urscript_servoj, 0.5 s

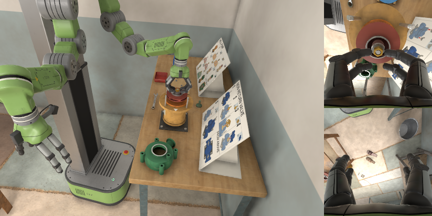R joints 73 -17 86 48 109 160 46, 203 -590 304, 0 0 -100, 99 -17 0, 126, tips 18 -74 147, 18 74 147, -18 74 147, -18 -74 147. L joints -23 9 37 68 127 144 -19, 515 -4 217, 2 -7 -100, 97 24 0, 24, tips 18 20 130, 18 -20 131, -18 -20 130, -18 19 130. Torso joints 831. Base. Camera 619 -923 836, -15 77 -62, 97 23 5
servoj([1.2697, -0.2903, 1.5002, 0.8322, 1.9075, 2.7954, 0.8097]) # right
rq_move(0) # right
set_thumb([0.018, -0.074, 0.147]) # right
set_index([0.018, 0.074, 0.147]) # right
set_middle([-0.018, 0.074, 0.147]) # right
set_ring([-0.018, -0.074, 0.147]) # right
servoj([-0.4031, 0.1557, 0.6433, 1.1839, 2.2082, 2.5122, -0.3295]) # left
rq_move(206) # left
set_thumb([0.018, 0.020, 0.130]) # left
set_index([0.018, -0.020, 0.131]) # left
set_middle([-0.018, -0.020, 0.130]) # left
set_ring([-0.018, 0.019, 0.130]) # left
set_torso([0.831])
set_base([0.000, 0.000, 0.0000])

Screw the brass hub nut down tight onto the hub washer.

servoj([-0.4044, 0.2447, 0.4539, 1.3224, 2.0996, 2.5489, 0.7698]) # left
set_thumb([0.018, 0.021, 0.130]) # left
set_index([0.018, -0.021, 0.131]) # left
set_ring([-0.018, 0.020, 0.130]) # left
set_base([0.000, 0.000, -0.0001])
